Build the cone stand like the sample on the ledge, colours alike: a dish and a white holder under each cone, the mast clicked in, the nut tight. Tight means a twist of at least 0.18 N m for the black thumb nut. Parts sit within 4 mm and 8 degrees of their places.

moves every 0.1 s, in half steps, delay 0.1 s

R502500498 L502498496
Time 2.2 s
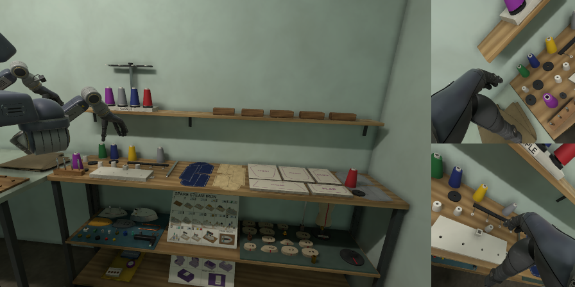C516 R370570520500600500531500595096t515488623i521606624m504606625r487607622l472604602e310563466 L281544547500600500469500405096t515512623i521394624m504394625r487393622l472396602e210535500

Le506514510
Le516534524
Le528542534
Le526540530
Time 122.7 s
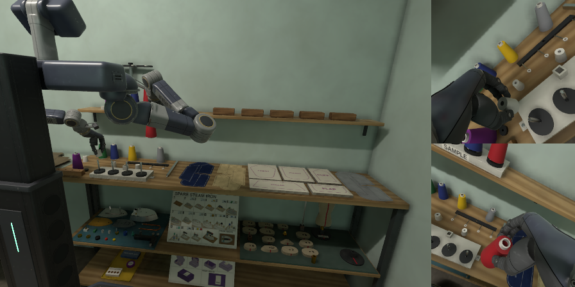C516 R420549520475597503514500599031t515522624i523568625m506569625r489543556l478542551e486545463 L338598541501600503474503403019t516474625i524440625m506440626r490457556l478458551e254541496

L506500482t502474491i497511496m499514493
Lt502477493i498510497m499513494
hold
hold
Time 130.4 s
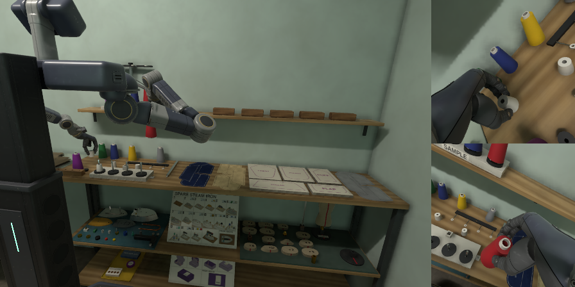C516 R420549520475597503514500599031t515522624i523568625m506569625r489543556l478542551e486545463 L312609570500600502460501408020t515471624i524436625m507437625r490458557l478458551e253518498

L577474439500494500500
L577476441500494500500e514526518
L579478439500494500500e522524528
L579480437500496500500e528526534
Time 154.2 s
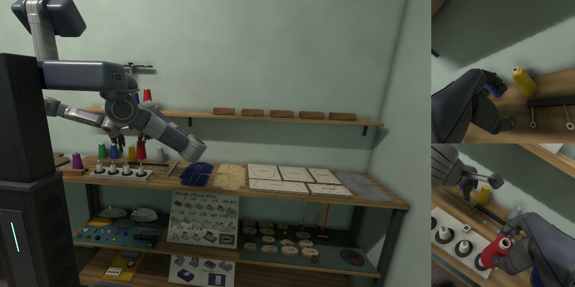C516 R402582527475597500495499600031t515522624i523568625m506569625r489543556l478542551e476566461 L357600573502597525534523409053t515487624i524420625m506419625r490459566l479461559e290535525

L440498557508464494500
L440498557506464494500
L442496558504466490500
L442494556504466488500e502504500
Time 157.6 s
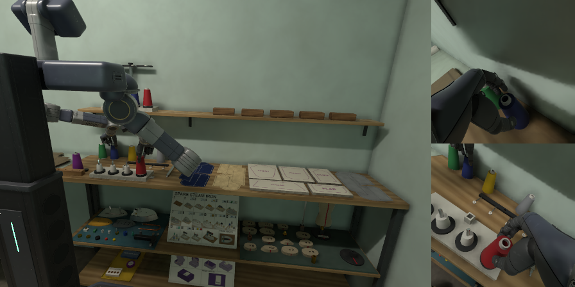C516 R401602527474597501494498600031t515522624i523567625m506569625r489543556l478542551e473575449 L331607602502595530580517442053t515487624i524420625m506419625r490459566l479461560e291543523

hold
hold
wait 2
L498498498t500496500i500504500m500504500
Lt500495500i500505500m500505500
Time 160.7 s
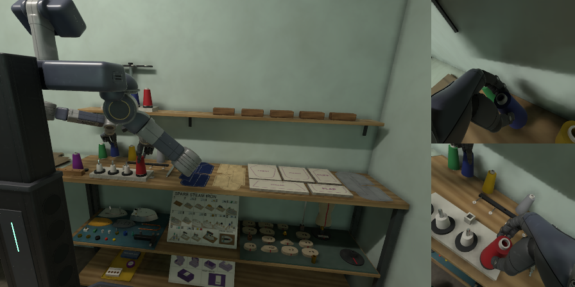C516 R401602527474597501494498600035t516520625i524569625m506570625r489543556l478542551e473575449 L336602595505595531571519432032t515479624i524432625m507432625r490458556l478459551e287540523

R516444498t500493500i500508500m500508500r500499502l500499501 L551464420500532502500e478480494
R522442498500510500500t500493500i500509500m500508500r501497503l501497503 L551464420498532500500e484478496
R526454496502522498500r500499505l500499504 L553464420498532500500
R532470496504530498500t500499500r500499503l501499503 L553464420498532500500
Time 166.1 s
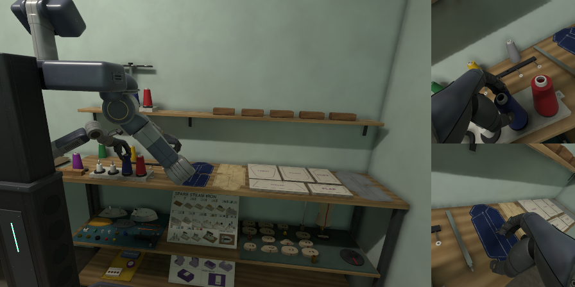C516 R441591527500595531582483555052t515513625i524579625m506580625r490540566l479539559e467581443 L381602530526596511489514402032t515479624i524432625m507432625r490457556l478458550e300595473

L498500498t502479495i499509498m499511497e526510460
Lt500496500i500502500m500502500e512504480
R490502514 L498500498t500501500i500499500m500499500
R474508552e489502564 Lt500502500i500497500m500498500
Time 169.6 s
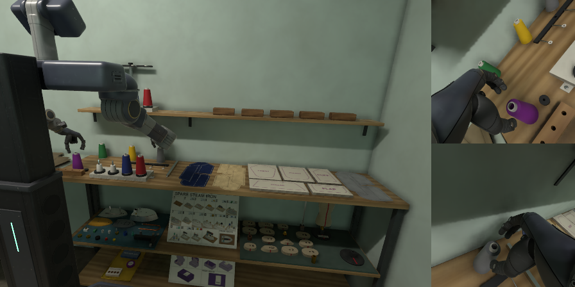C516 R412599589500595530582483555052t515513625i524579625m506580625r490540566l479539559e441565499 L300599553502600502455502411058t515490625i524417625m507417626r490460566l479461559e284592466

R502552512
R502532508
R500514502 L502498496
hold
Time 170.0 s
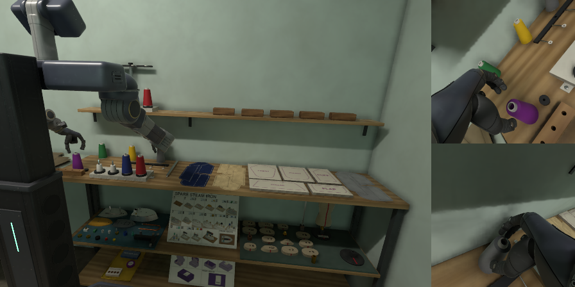C516 R412609592499595531582483555052t515513625i524579625m506580625r490540566l479539559e438567498 L300599553502600502455502411058t515490625i524417625m507417626r490460566l479461559e284592466

hold
hold
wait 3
R502498496
hold
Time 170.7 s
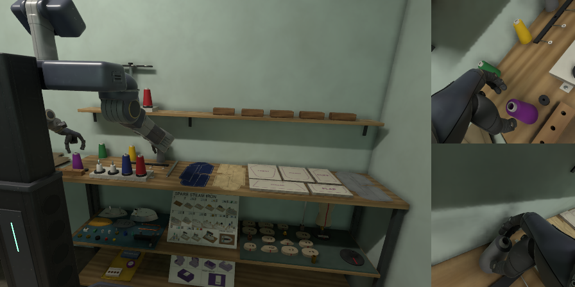C516 R412610592499595531582483555052t515513625i524579625m506580625r490540566l479539559e438567498 L300599552502600502455502411058t515490625i524417625m507417626r490460566l479461559e285592466

hold
hold
Rt500505500i499495500m500495500
R502498498
Rt500505500i500495500m500495500
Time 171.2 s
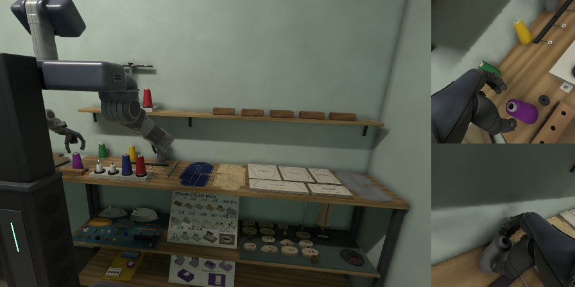C516 R412609592499595531582483555047t515515625i524577625m506578625r490540566l479539559e438567498 L300599552502600502455502411058t515490625i524417625m507417626r490460566l479461559e285592466

Rt500505500i500495500m500495500
Ri500495500m500495500
Rt500505500i500495500m500495500
Rt499500500i500495500m500495500
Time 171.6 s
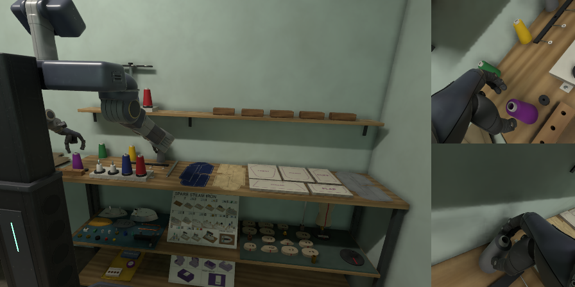C516 R412609592499595531582483555038t515519625i524572626m506572625r490540566l479539559e438567498 L300599552502600502455502411058t515490625i524417625m507417626r490460566l479461559e285592466

Ri500500499m500495500
Rt500508498i500497499m500497499
Rt502523495i499491498m500493497r500500498l500500498
Rt503533490i498485497m500488495r500500497
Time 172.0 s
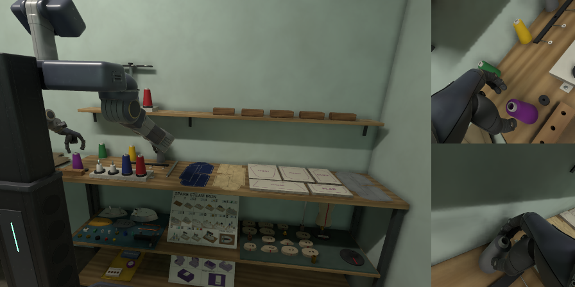C516 R412609592499595531582483555035t515519625i524570625m506569626r490540566l479539559e438567498 L300599552502600502455502411058t515490625i524417625m507417626r490460566l479461559e285592466

Rt502526493i498488497m500490496l501500497
Ri498486496m500488495r500500497
Rr500500497l501501498
Rm499489496l500500498
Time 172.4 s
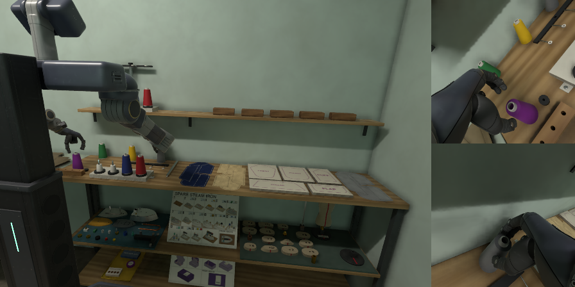C516 R412609592499595531582483555032t515522624i524569625m506569625r490540563l479540556e438567498 L300599552502600502455502411058t515490625i524417625m507417626r490460566l479461559e285592466

Rr500500497l500500498
hold
Rr500501497l500501498
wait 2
Rr500501498l500501498
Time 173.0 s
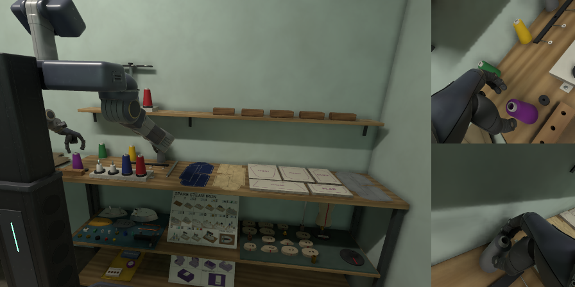C516 R412609592499595531582483555032t515522624i524569625m505568625r490541558l479541553e438567498 L300599552502600502455502411058t515490625i524417625m507417626r490460566l479461559e285592466

hold
hold
Rr499502499
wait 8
R494476488500492500500
R484454476500484498500e526496494
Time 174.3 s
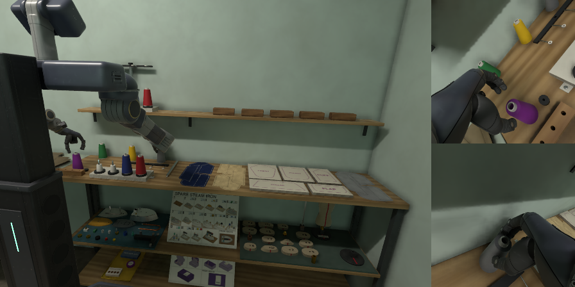C516 R412609592499595531582483555032t515522624i524569625m505568625r490543556l478542551e438567498 L300599552502600502455502411058t515490625i524417625m507417626r490460566l479461559e285592466

R468446456502476498500e534500486
R453446438502468500500t503527492i498486496
R445452428500464500500t503530491i498484496m500487496
R441458423498462500500t504533489i498482495m500486495
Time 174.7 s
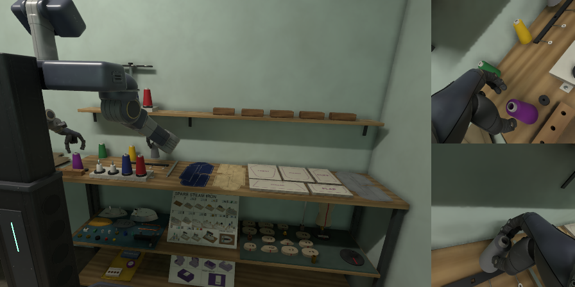C516 R405599584494595531571482568032t515522624i523569625m505568625r490543556l478542551e445568495 L300599552502600502455502411058t515490625i524417625m507417626r490460566l479461559e285592466

R439460423498462500500t504535488m500485494e522506482
R439462423500462500500i498482494e518502486
R439464423500462500500e514502490
R439468423498464502500e508502494
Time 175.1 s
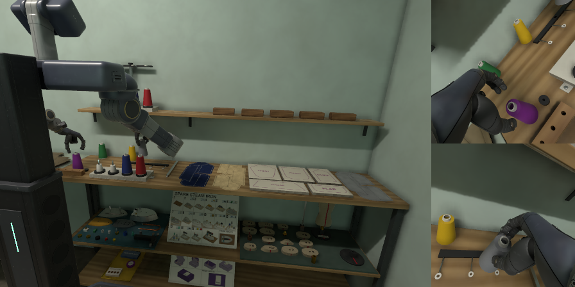C516 R390589565485595528546482587031t515522625i524569625m505568625r490543556l478542551e449570490 L300599552502600502455502411058t515490625i524417625m507417626r490460566l479461559e285592466

R437470423498464502500e504500498
R437472423498462500500
R437478421500462500500
R437484421500464502500e496502502
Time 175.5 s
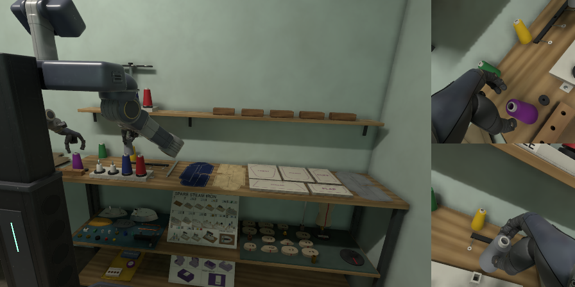C516 R375583548478595522520482596031t515522625i524568625m505568625r490543556l478542551e450571489 L300599552502600502455502411058t515490625i524417625m507417626r490460566l479461559e285592466

R437500423498464502500e496502500
R443512430498466500500
R464510456500478500500
hold
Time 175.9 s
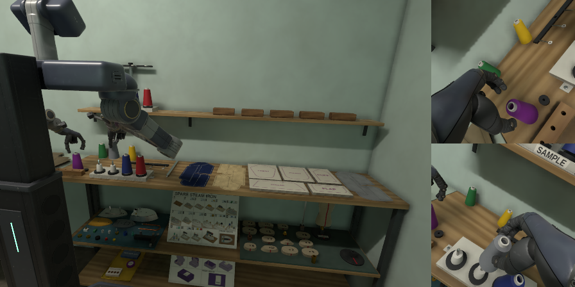C516 R362584533473595515495483598031t515522625i524568625m505568625r490543556l478542551e449572489 L300599552502600502455502411058t515490625i524417625m507417626r490460566l479461559e285592466

R502500498
hold
R502500498m500486495
R502512496496500502500
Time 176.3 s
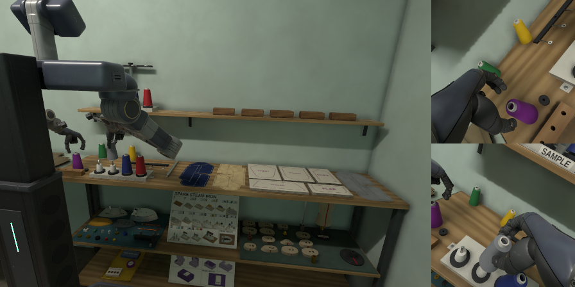C516 R362584532473595515494483598031t515522625i524568625m505568625r490543556l478542551e449572488 L300599552502600502455502411058t515490625i524417625m507417626r490460566l479461559e285592466

R502528494492500502500
R502542494
R502550498e510518474
R502550498e510514476
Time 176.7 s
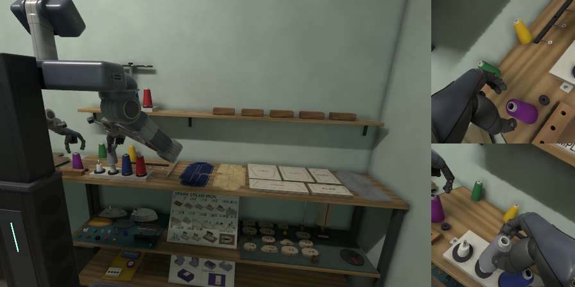C516 R362592532472595511494487599031t515522625i524568625m506568625r490543556l478542551e450575485 L300599552502600502455502411058t515490625i524417625m507417626r490460566l479461559e285592466

R502544498
R502534498
R502526496
hold
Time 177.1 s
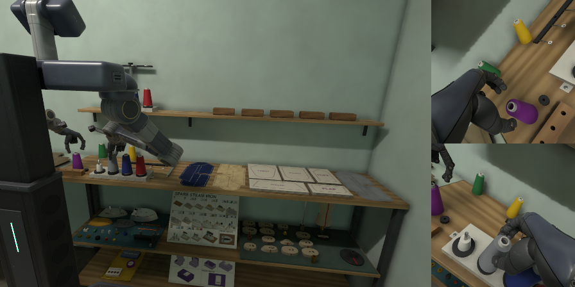C516 R362601532472595511494486599031t515522625i524568625m506568625r490543556l478542551e451578480 L300599552502600502455502411058t515490625i524417625m507417626r490460566l479461559e285592466

R500502498
hold
hold
L502528496500500502500t500496500i500504500m500505500
L502554494t500495500i500505500
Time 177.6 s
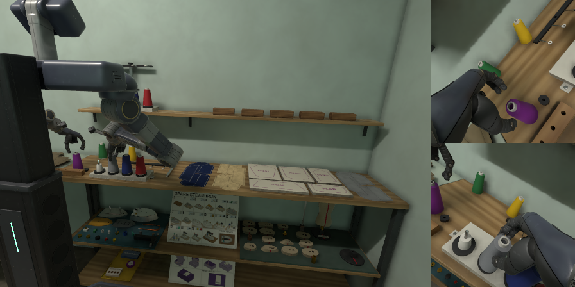C516 R362602532472595512494486599031t515522625i524568625m506568625r490543556l478542551e451579479 L300599552502600502455502411058t515490625i524417625m507417626r490460566l479461559e285592466

L502552494500498502500i500505500m500505500
L502534498t500496500i500505500m500506500
L502516498t500496500i500505500m500506500
Lt500496500i500505500m500506500
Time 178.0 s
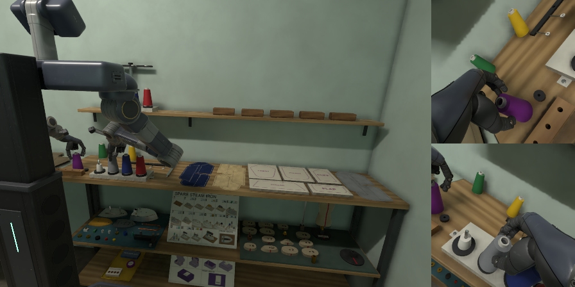C516 R362602532472595512494486599031t515522625i524568625m506568625r490543556l478542551e451579479 L300609552500600502456502410048t515485625i524423625m507423626r490460566l479461559e291595462

L500498498t500496500i500505500m500506500
Lt500496500i500505500m500506500
Lt500495500i500505500m500506500
Lt500500499i500505500m500501500
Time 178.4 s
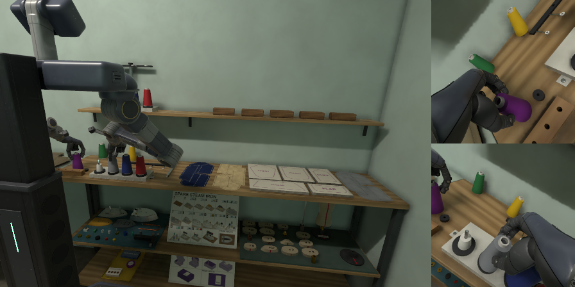C516 R362602532472595512494486599031t515522625i524568625m506568625r490543556l478542551e451579479 L300610552500600502456502410037t515481625i524429625m507430626r490460566l479461559e292595461

Li500506500
Lt501486497i499505498m499507497r500500499l500500499
Lt502472494i499510497m499513495r500500497l500500497
Lt502475494i499507497m499511496l501500497
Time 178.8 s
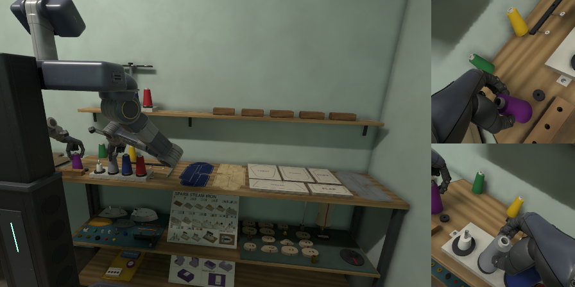C516 R362602532472595512494486599031t515522625i524568625m506568625r490543556l478542551e451579479 L300610552500600502456502410036t515483624i524433626m507431626r490460566l479461559e292595461

Lt502476494i499510497m500512496r500500497
Lt502475493i498511497m500513495r500500497l501499498
Ll501499498
Lr500500497l500500498
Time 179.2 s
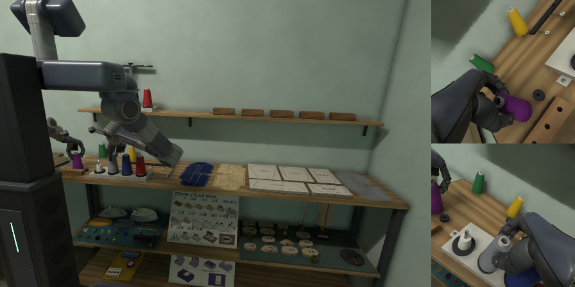C516 R362602532472595512494486599031t515522625i524568625m506568625r490543556l478542551e451579479 L300610552500600502456502410032t516479624i524432625m506432625r490460563l479461556e292595461

Lr500500497l500500498
hold
Lt501476494r500499497l500499498
Ri498482494m500487495
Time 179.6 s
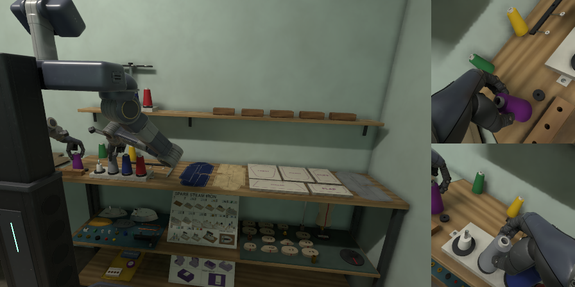C516 R362602532472595512494486599031t515522625i524568625m506568625r490543556l478542551e451579479 L300610552500600502456502410032t516479624i523432625m506432625r490460559l479460553e292595461

hold
Rt503527492i498486496m500490497 L502494498t500475493r500499499l500499499
R502502498t501509498i499495499m500497499 L506474496500502500500
Rt500499500i500501500m500501500 L514452492500504500500
